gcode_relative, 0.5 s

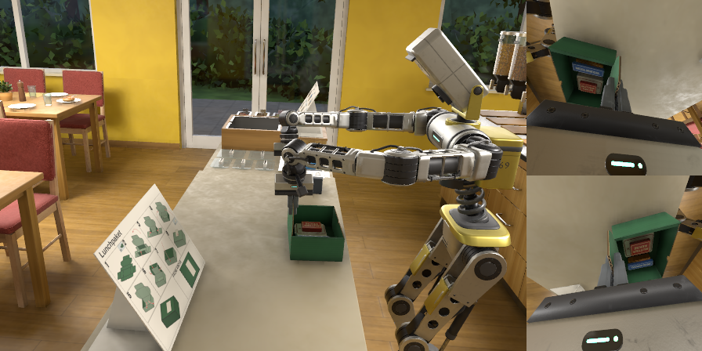R 587 -115 192, -5 26 -97, -100 -8 3, 2. L 563 194 193, -1 -26 -96, 100 8 -3, 2. Base. Camera 551 1459 762, 8 -94 -34, -100 -9 3

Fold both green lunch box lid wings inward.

T1 G91 G1 X-19.9 Y2.7 Z-0.9 A0.3 B-2.4 C-23.4 S0.0
T2 G91 G1 X-19.1 Y-5.6 Z0.0 A-0.1 B-2.3 C23.4 S0.0
